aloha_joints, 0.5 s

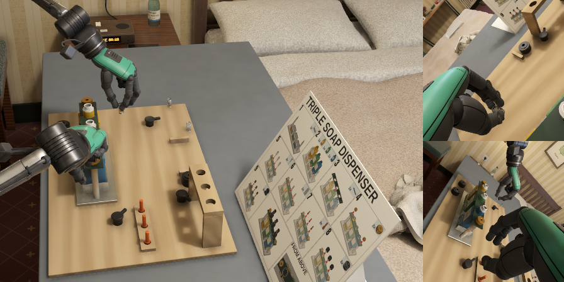R joints 124 81 -97 107 138 -67 -59, 473 -234 200, 13 26 -96, 16 95 28, 24, tips 15 28 125, 23 66 125, 7 67 125, -10 40 66, -22 39 60. L joints 135 43 -116 107 85 -52 49, 574 93 142, 1 -2 -100, -94 33 -2, 5, tips 15 -34 124, 24 -52 125, 6 -57 126, -10 -41 63, -21 -40 57. Torso joints 170. Base. Camera 483 -1174 902, 20 80 -56, 98 -22 4
[2.363, 0.753, -2.029, 1.860, 1.475, -0.912, 0.849, 0.06, 0.015, -0.034, 0.124, 0.024, -0.052, 0.125, 0.006, -0.057, 0.126, -0.010, -0.041, 0.063, -0.021, -0.040, 0.057, 2.167, 1.405, -1.697, 1.862, 2.417, -1.169, -1.027, 0.25, 0.015, 0.028, 0.125, 0.023, 0.066, 0.125, 0.007, 0.067, 0.125, -0.010, 0.040, 0.066, -0.022, 0.039, 0.060, 0.170, 0.000, 0.000, 0.000]

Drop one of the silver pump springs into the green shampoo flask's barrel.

[2.458, 0.672, -1.938, 2.019, 1.500, -1.036, 1.078, 0.01, 0.015, -0.037, 0.123, 0.024, -0.052, 0.125, 0.006, -0.054, 0.125, -0.010, -0.040, 0.064, -0.021, -0.039, 0.058, 2.166, 1.405, -1.698, 1.862, 2.416, -1.167, -1.028, 0.24, 0.015, 0.028, 0.125, 0.023, 0.066, 0.125, 0.007, 0.066, 0.125, -0.010, 0.040, 0.066, -0.022, 0.039, 0.060, 0.171, 0.000, 0.000, 0.000]
